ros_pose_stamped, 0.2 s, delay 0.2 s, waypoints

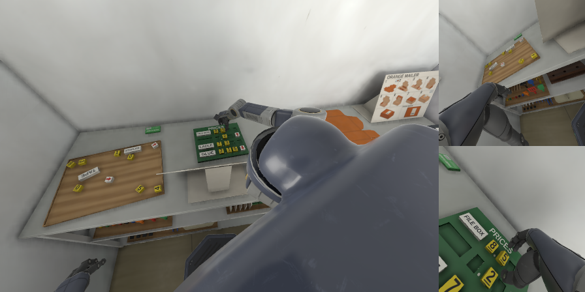R 509 -547 72, 0 0 -100, 93 -36 0, 47, tips 15 16 124, 24 78 125, 7 78 125, -10 40 66, -21 39 60. L 280 210 153, 0 0 -100, -94 33 0, 96, tips 15 12 123, 21 -106 124, 4 -106 125, -13 -107 122, -28 -104 102. Base. Head -47 52. Camera 83 -57 706, 42 -45 -79, -73 -69 0
right_pose: {position: {x: 0.5085, y: -0.5467, z: 0.0717}, orientation: {x: -0.824, y: -0.567, z: 0.000, w: 0.002}}
right_gripper: {position: 0.0469}
right_thumb: {thumb_x: 0.0153, thumb_y: 0.0160, thumb_z: 0.1242}
right_index: {index_x: 0.0241, index_y: 0.0781, index_z: 0.1251}
right_middle: {middle_x: 0.0066, middle_y: 0.0778, middle_z: 0.1252}
right_ring: {ring_x: -0.0102, ring_y: 0.0400, ring_z: 0.0660}
right_little: {little_x: -0.0212, little_y: 0.0392, little_z: 0.0597}
left_pose: {position: {x: 0.2800, y: 0.2103, z: 0.1533}, orientation: {x: -0.580, y: 0.815, z: 0.001, w: 0.000}}
left_gripper: {position: 0.0960}
left_thumb: {thumb_x: 0.0150, thumb_y: 0.0120, thumb_z: 0.1231}
left_index: {index_x: 0.0211, index_y: -0.1057, index_z: 0.1242}
left_middle: {middle_x: 0.0040, middle_y: -0.1062, middle_z: 0.1253}
left_ring: {ring_x: -0.0126, ring_y: -0.1069, ring_z: 0.1215}
left_little: {little_x: -0.0282, little_y: -0.1044, little_z: 0.1022}
base: {forward: 0.0000, left: 0.0000, turn_left: 0.000}
head: {pan: -0.815, tilt: 0.908}

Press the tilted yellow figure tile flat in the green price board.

right_pose: {position: {x: 0.5184, y: -0.5545, z: 0.0534}, orientation: {x: -0.879, y: -0.477, z: -0.003, w: 0.005}}
right_gripper: {position: 0.0463}
right_middle: {middle_x: 0.0065, middle_y: 0.0783, middle_z: 0.1251}
right_ring: {ring_x: -0.0103, ring_y: 0.0402, ring_z: 0.0656}
right_little: {little_x: -0.0215, little_y: 0.0392, little_z: 0.0598}
left_pose: {position: {x: 0.2794, y: 0.2106, z: 0.1534}, orientation: {x: -0.580, y: 0.815, z: 0.000, w: 0.000}}
base: {forward: 0.0001, left: 0.0001, turn_left: 0.000}
head: {pan: -0.814, tilt: 0.907}
